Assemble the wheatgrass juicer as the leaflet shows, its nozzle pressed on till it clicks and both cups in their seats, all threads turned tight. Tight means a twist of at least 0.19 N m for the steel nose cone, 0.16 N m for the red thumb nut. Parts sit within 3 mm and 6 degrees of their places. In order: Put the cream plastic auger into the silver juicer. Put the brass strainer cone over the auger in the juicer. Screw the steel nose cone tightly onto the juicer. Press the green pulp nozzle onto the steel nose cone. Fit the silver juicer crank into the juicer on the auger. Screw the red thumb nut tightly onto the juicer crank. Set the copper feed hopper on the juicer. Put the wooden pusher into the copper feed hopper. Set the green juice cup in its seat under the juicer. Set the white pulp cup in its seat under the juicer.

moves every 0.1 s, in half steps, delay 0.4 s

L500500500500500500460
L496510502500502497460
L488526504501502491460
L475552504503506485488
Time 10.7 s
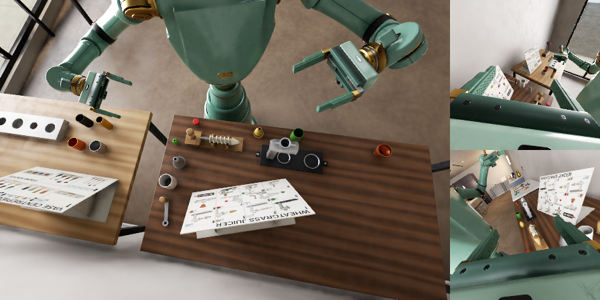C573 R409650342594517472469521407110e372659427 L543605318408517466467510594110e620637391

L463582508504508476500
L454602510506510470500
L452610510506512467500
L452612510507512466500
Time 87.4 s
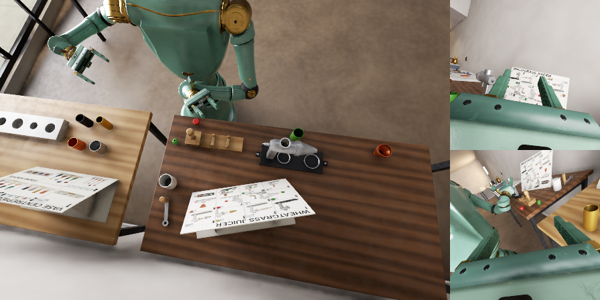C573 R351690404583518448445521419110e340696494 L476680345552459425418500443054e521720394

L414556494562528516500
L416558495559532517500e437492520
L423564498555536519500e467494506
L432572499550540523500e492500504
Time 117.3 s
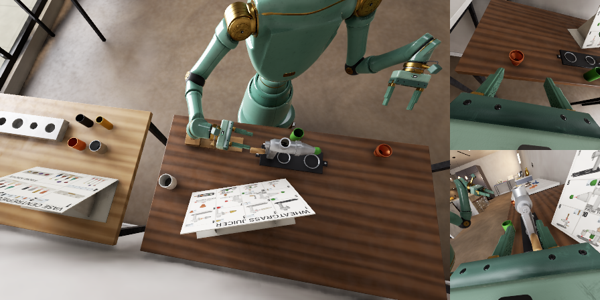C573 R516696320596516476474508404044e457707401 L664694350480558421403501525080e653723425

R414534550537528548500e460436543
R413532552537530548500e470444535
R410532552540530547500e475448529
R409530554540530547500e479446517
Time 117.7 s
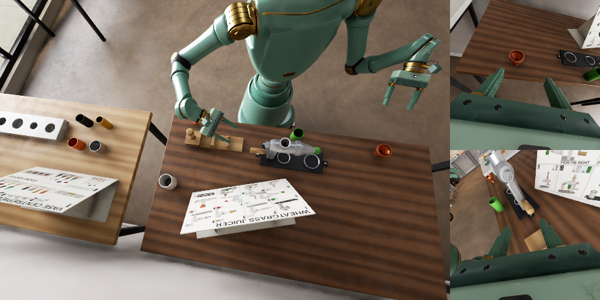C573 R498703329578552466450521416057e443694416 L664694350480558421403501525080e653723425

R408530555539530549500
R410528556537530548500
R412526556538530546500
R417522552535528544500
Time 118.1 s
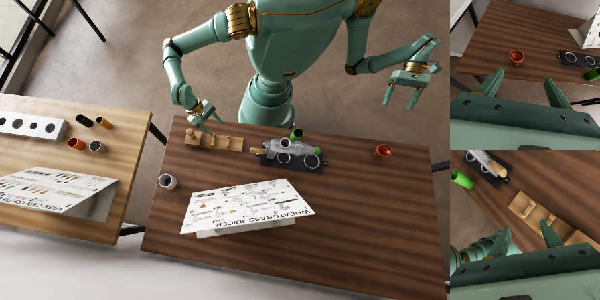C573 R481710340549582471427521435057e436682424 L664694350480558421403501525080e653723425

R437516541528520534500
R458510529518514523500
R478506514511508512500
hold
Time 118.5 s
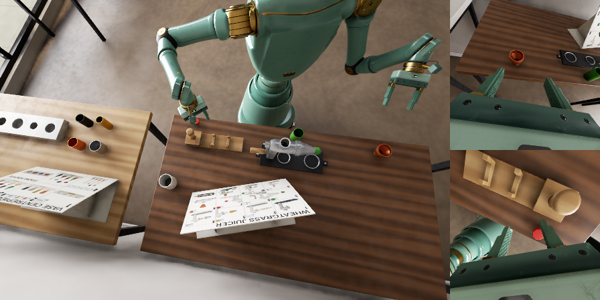C573 R463716352516598489411509456057e433672427 L664694350480558421403501525080e653723425

hold
hold
R502514504
R502532504
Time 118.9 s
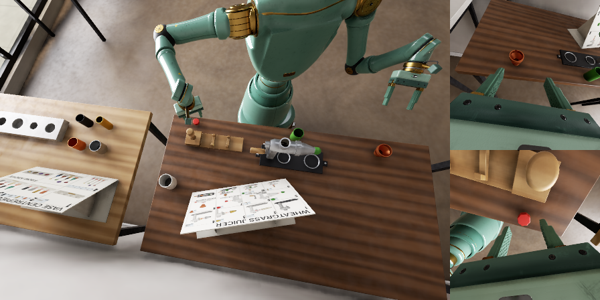C573 R455718356501600500406501465057e431667426 L664694350480558421403501525080e653723425

R503548502
R503552502499500502500
R503540502
R500524503
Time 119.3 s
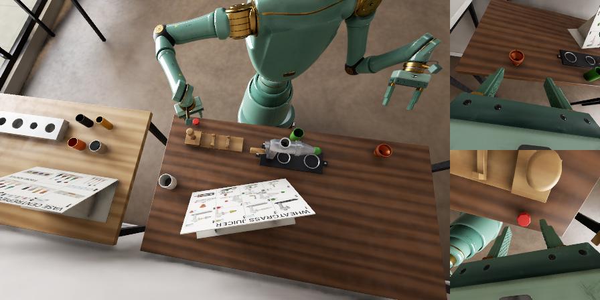C573 R455721357501600500406501465057e431667426 L664694350480558421403501525080e653723425

R499512502
hold
hold
R500498500500500500460
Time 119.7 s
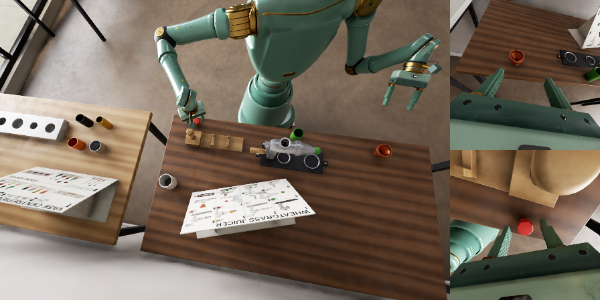C573 R456730357500600500406500465057e432670426 L664694350480558421403501525080e653723425

R500498500500500500460
R500498500500500500460
R500500500500498500490
R500500500500498500490
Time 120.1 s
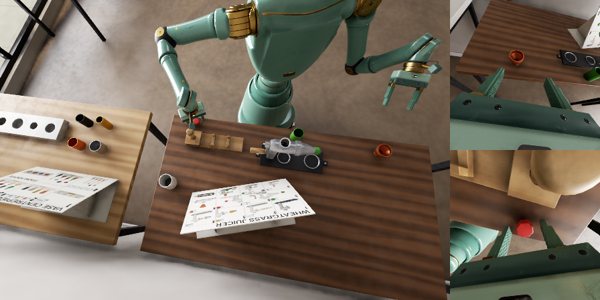C573 R456731357500600500406500465042e432670426 L664694350480558421403501525080e653723425

R500500500500500500490
hold
hold
R502484501 L482502497500500500460
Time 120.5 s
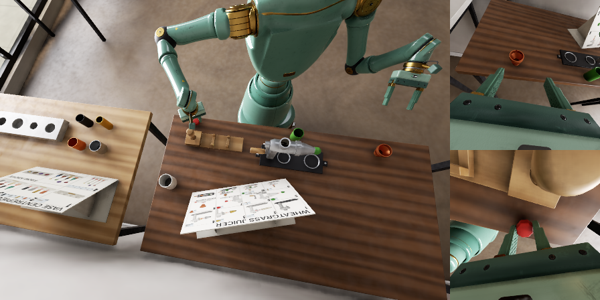C573 R456731357500600500407500464030e432670426 L664694350480558421403501525080e653723425

R503468500500500497500 L460504494500500500460
R516450491498500489500 L428506489501502498460e454510490
R536442479496500475500 L400510482503502500460e432512482
R566446461494500457500 L384512478e414512479
R588456447492500441500 L380512477502502501500e407510486
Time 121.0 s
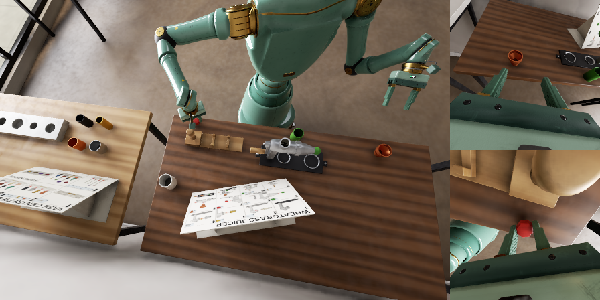C573 R456729357500600500407500464030e432669426 L661694350480558421403501525053e652723425

R602460437488498433500 L380510477503502500500e408504492
R605458437486500429500 L381510478503502500500e436502501
R606456435485500426500 L380512480503504500500e464504506
R605454437485500426500 L380514480e465502505
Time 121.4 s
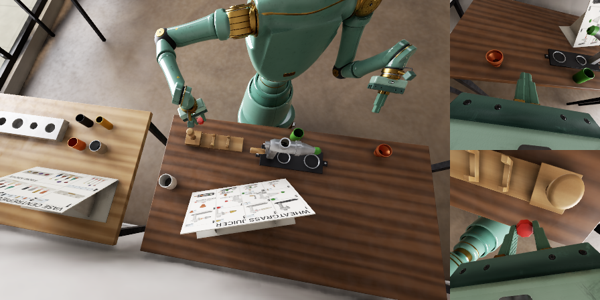C573 R466718351522597497409520464030e432670424 L640696346480559422403501526000e639726422

R603454435487500428500 L378514479e458498500
R601454436487502428500 L378512479502502501500e463494494
R599452435487502428500 L378512479502504501500e488490479
R598450439487502428500 L381512478502504501500e489488473
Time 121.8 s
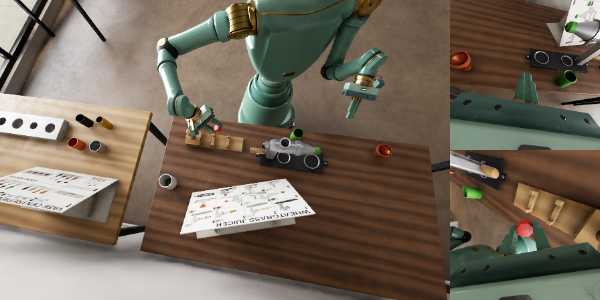C573 R490708336571570489432562460030e434676413 L612699341479561424404502528000e622726422

R595456444489500436500 L381514478503504500500e492484463
R584464453491500450500 L381514478e484478457
R562478470495502469500 L380514477502502501500e485474448
R541490487499502484500 L381514478503504502500e480468445
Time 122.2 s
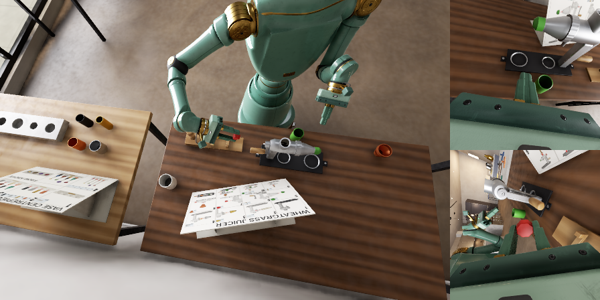C573 R509698323595525484470583453030e445694403 L586701337478562425404502529000e617725419

R519496497 L380512480e479458439
L380512480503504500500e478448434
L383514479e474442433
L390514480e472436435
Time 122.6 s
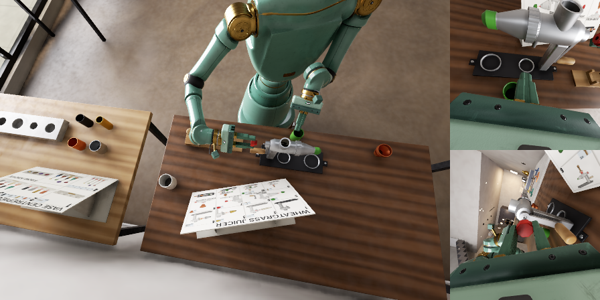C573 R522693316599500484491586450030e457705396 L561704332477563426405502531000e613719408

L418510485503502502500e479444446
L449506489e487456462
L477504494e498476479
hold
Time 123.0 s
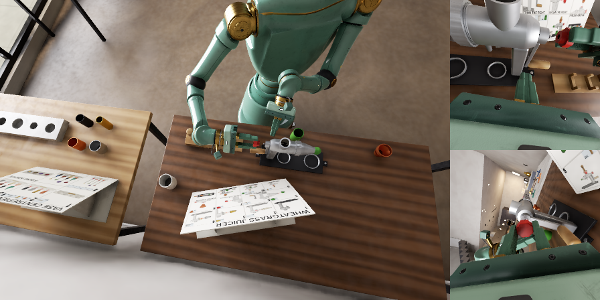C573 R523693316599500483492586450030e458705396 L538706328477563426405503532000e608711398

R502500501 L501500498
hold
L501502498
R507500500 L496512488
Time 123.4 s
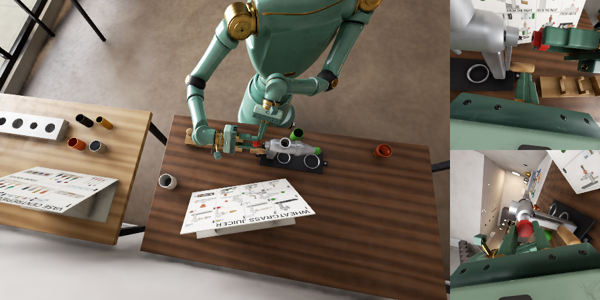C573 R523693316599500483492586450030e458705396 L528707326476563426405502532000e604701390

R514500500499500502500 L493522475
R518500498 L488530465
R518498498 L487532462500502500500
R517498500 L491526472
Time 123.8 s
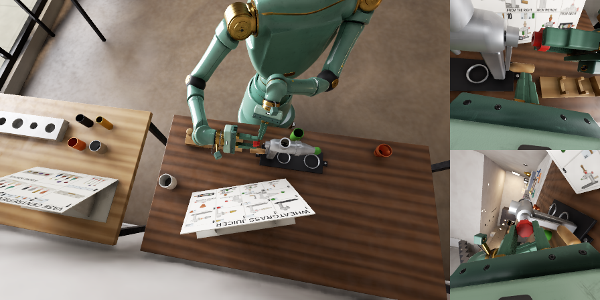C573 R523693316599500483492586450030e458705396 L528708326476564427406502533000e605701390

R513500499 L495514482
R507500500500502500500 L499506492500500500500
hold
hold
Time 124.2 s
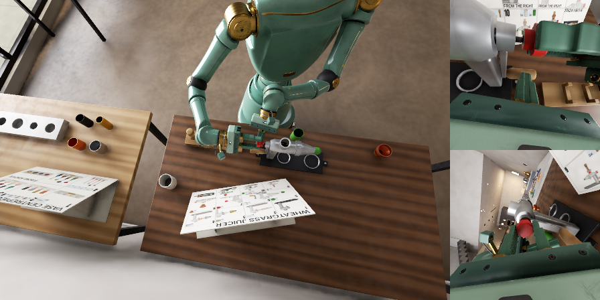C573 R527693315599500484491586450030e459706395 L526714318476564427406502533000e604698388

R502498501546500493500
R502498501591500485500
R502498501610502482500
R502500501613502481500
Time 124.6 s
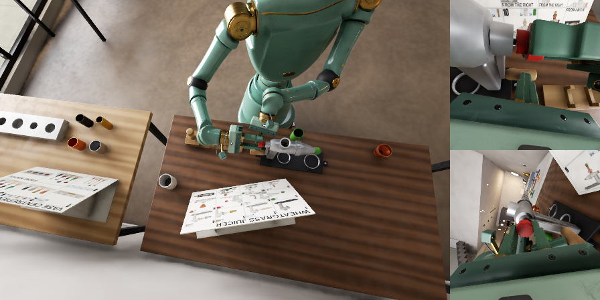C573 R528693315598501483491586450030e460706395 L525715317476564427406502533000e603697387

R502500501613502481500
R502500501613502481500
R502500501613500481500
R502502501613500481500e490486498
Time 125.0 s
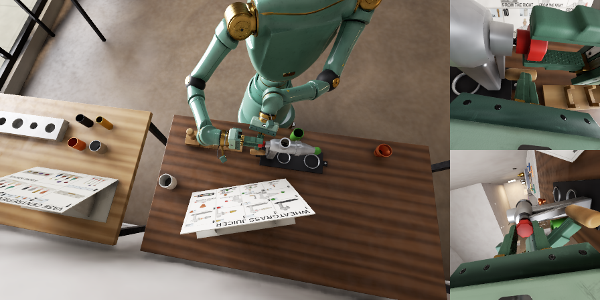C573 R528693315599501483501600509030e458704394 L525715317476564427406502533000e603697387

R502502501613502481500
R502502501615502482500
R500502503615502482500
R500504503615502482500
